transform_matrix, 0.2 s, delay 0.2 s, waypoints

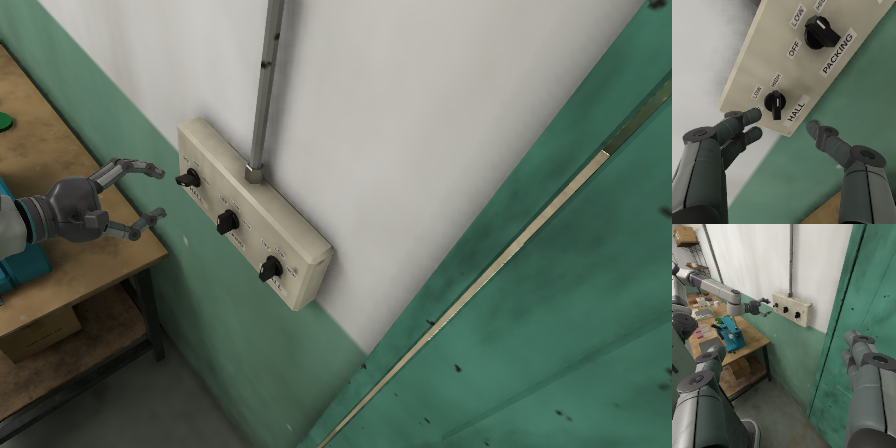R 487 -116 1494, 4 97 -24, 100 -3 3, 126, tips 0 -75 146, 12 74 147, -12 74 147. L 402 559 1277, 76 60 -24, 13 -51 -85, 49, tips 0 34 145, 12 -32 147, -12 -32 146. Camera 521 85 1798, 26 62 -74, 96 -11 24
right matrix: -0.023 0.999 0.036 0.487 0.245 -0.029 0.969 -0.116 0.969 0.031 -0.244 1.494; gripper: 0.126; thumb: 0.000 -0.075 0.146; index: 0.012 0.074 0.147; middle: -0.012 0.074 0.147
left matrix: 0.633 0.133 0.763 0.402 -0.616 -0.511 0.600 0.559 0.470 -0.849 -0.242 1.277; gripper: 0.049; thumb: 0.000 0.034 0.145; index: 0.012 -0.032 0.147; middle: -0.012 -0.032 0.146

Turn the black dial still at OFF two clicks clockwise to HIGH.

done
